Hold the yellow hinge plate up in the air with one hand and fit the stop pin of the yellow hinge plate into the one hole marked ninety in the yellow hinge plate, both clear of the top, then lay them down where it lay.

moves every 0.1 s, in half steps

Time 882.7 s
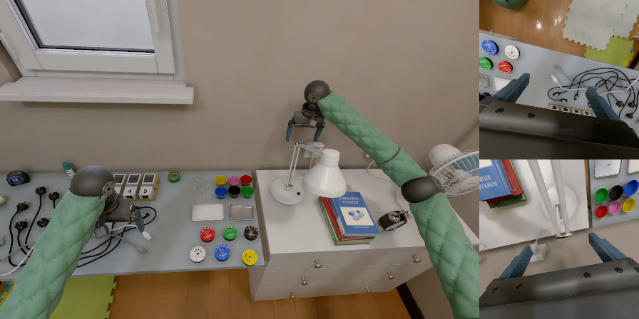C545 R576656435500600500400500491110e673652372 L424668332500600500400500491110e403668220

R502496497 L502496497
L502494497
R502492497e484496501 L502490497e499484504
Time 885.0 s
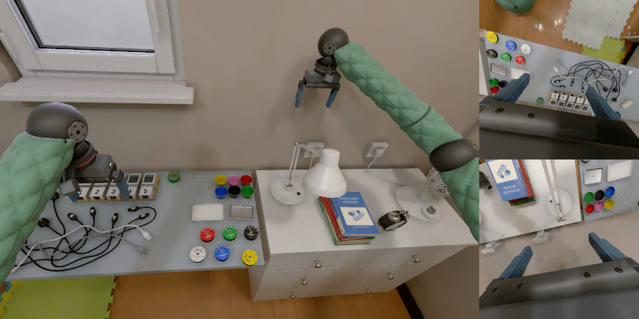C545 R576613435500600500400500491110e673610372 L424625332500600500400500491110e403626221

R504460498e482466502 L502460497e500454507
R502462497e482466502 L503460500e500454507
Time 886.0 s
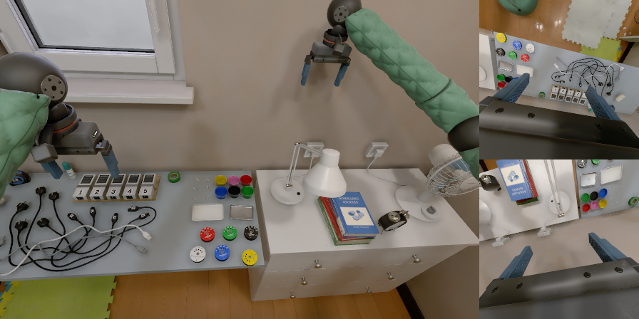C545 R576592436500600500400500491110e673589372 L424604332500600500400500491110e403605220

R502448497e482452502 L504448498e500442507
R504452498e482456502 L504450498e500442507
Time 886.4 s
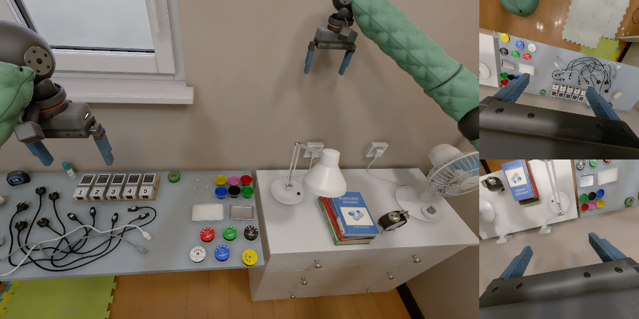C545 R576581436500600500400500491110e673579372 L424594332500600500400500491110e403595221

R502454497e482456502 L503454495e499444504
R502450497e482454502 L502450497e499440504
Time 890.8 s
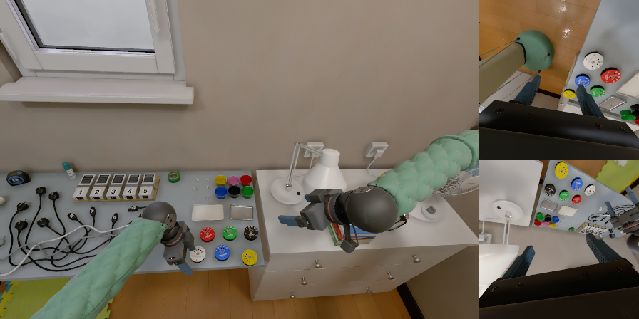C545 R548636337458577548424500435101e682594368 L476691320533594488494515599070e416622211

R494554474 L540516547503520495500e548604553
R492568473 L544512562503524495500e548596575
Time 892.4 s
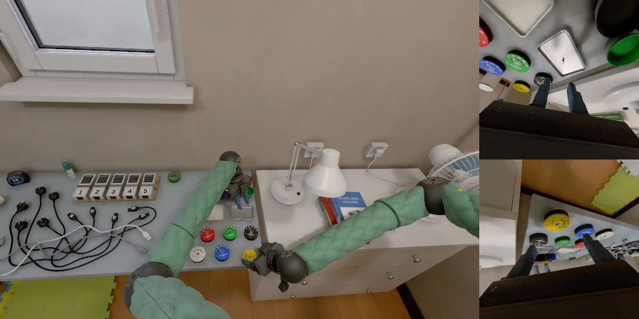C545 R529715339458577549425500434090e665637352 L520714389532589467571500570033e460658288

R503520500e496510495 L503524500
R501508498e497502498 L504512498
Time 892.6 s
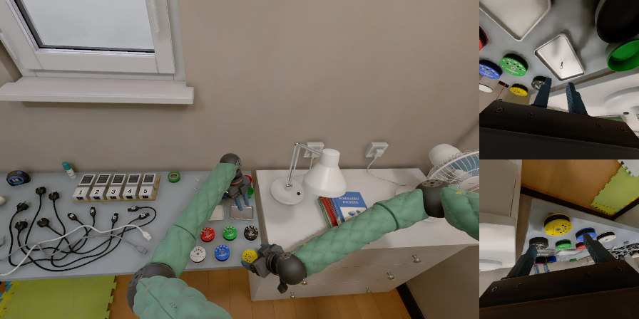C545 R529719339458577549425500434090e665639352 L521718390532589467571500570030e461659288

Re497498500 L501504498
R503500500
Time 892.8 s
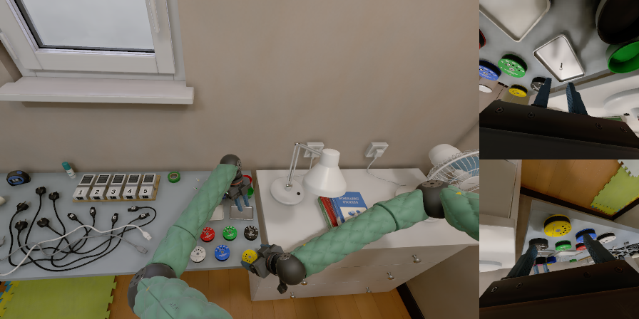C545 R528719339458577549425500434090e664639352 L521719390532589468571500571030e462659288

R503498500
hold
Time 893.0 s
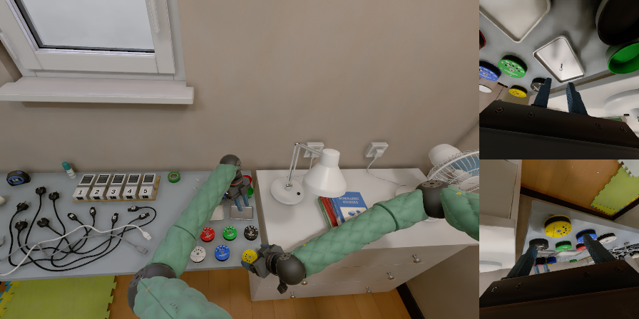C545 R529720339458577549425500434090e665639352 L521719390532589468571500571030e462659288

hold
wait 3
R504496498 L504494498
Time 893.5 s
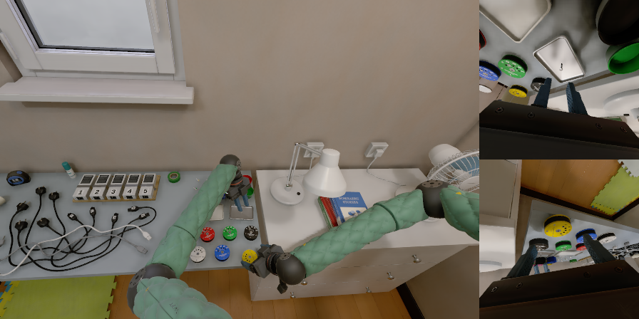C545 R529720339458577549425500434090e664639352 L520719390532589468571500571030e462659288

R505494496 L505494496
hold
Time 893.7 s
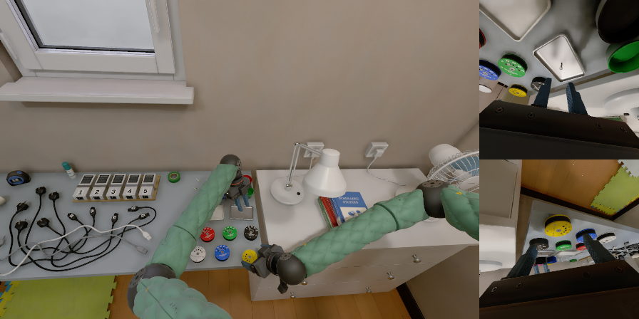C545 R529719339458577549425500434090e665639352 L521719390532589468571500571030e462659288

hold
R501498498 L501496498
R501498498500500500483 L501496498500500500491
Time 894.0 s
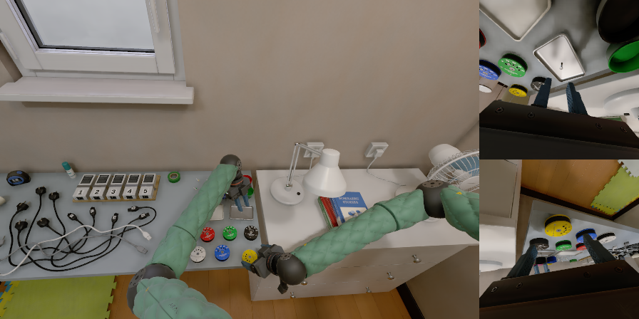C545 R529719339458577549425500434090e665639352 L521719390532589468571500571030e461660288

R496506502500498500500 L500502500
R491516506500494500482 L497512500500500500487
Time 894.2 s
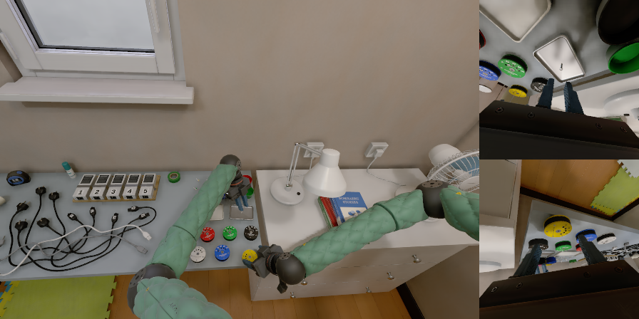C545 R528721339457577548425500433071e664639352 L521720390532589468571500571017e462660288

R489528509499492502500 L497522500
R489534509499490502500e488502499 L497526500
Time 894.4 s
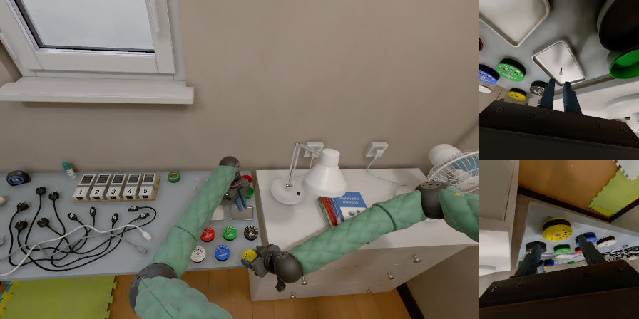C545 R527724341456577546428500431071e664639351 L520723390532589468571500571017e462660288

R492532504e487502498 L497522500
R496524502e488506496 L498516499
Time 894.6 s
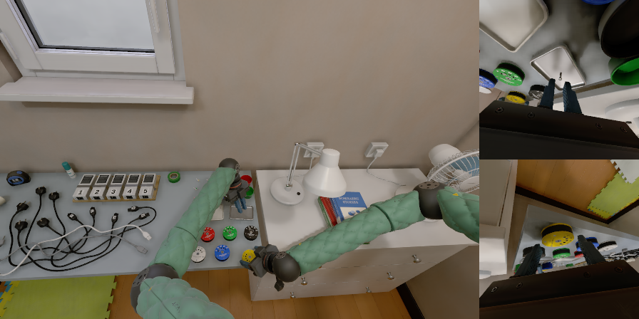C545 R526728341455577545429500430071e663640351 L520725390532589467571500571017e463660288

R498516499 L501510498
R501510498 L501506498
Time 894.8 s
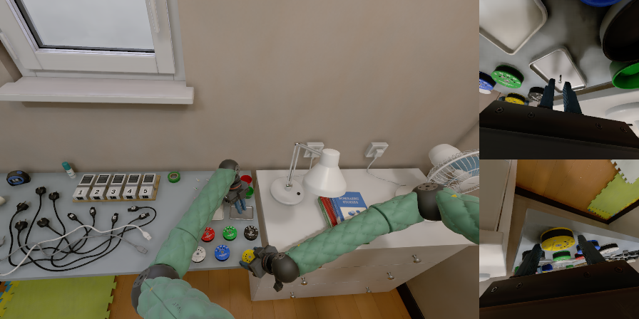C545 R525730341455577545429500430071e662641350 L520727390532589468571500571017e463661288

R502504497 L501500498
hold
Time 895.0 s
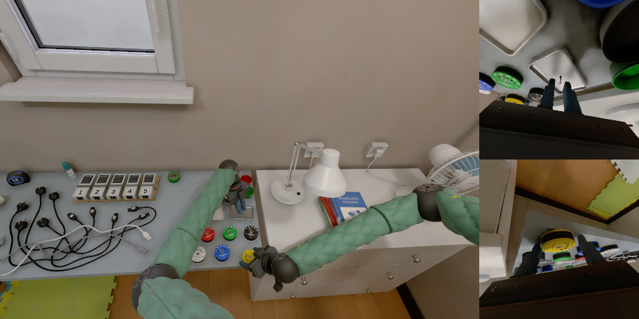C545 R525730341455577545429500430071e662641350 L520727390532589468571500571017e464661288

L501498498
R501498498502500501474 L501498498500500500483
